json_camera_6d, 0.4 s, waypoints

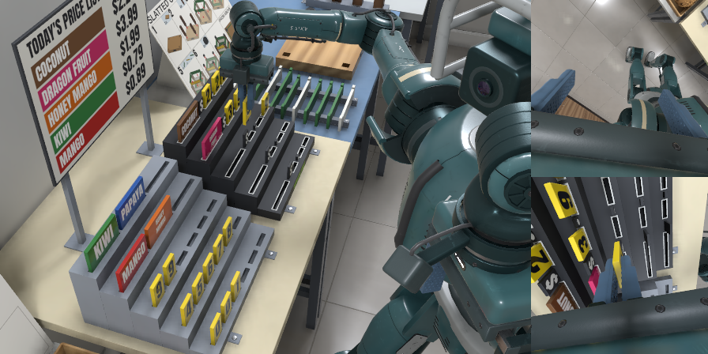R -42 -169 1416, -1 75 66, 95 22 -23, 7. L 176 142 567, -1 74 67, -21 -65 72, 110. Base. Camera 1025, 1 -74 -67
{"right": {"position": [-0.042, -0.169, 1.416], "rotation": [0.315, -0.628, 0.712, 0.949, 0.218, -0.227], "gripper": 0.007}, "left": {"position": [0.176, 0.142, 0.567], "rotation": [-0.977, 0.133, -0.167, -0.214, -0.655, 0.725], "gripper": 0.110}, "base": [0.000, 0.000, 0.000]}

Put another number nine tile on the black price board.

{"right": {"position": [-0.018, -0.199, 1.488], "rotation": [0.314, -0.633, 0.707, 0.949, 0.218, -0.227], "gripper": 0.000}, "left": {"position": [0.176, 0.142, 0.567], "rotation": [-0.977, 0.133, -0.168, -0.214, -0.655, 0.725], "gripper": 0.110}, "base": [0.000, 0.000, 0.000]}
